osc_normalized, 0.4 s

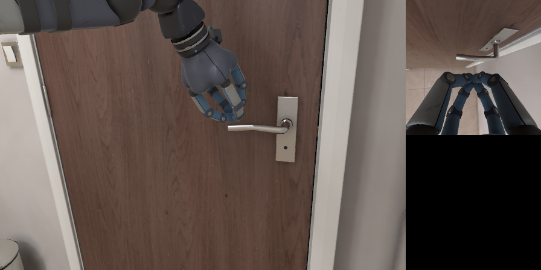R 451 -241 1066, 49 -26 -83, -65 -75 -15, 3, tips 0 -11 146, 7 -1 145, 0 9 146, -7 -1 145. Base. Camera -59 -396 1193, 87 38 -30, 38 -92 -5

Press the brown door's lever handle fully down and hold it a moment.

[0.064, 0.002, 0.007, 0.000, 0.000, 0.014, 0.93, 0.000, -0.053, 0.034, 0.103, -0.004, 0.057, 0.006, 0.105, 0.059, -0.103, -0.004, 0.057, 0.000, 0.000, 0.000]
